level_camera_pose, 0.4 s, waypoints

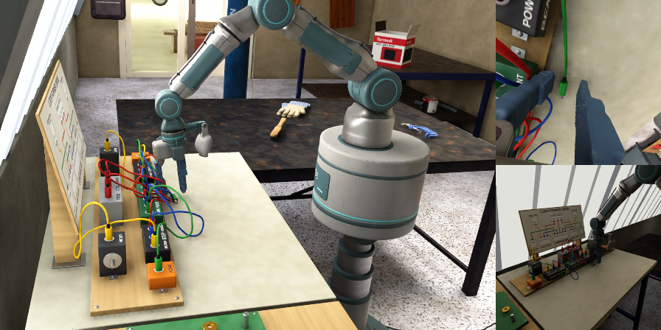R -154 623 1297, 15 99 -4, 92 -12 37, 40. Base. Camera 655, 3 38 92, 100 -7 0
R461656574515599496592488537040 B500500500

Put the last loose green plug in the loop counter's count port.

R461660573515599497591487541026
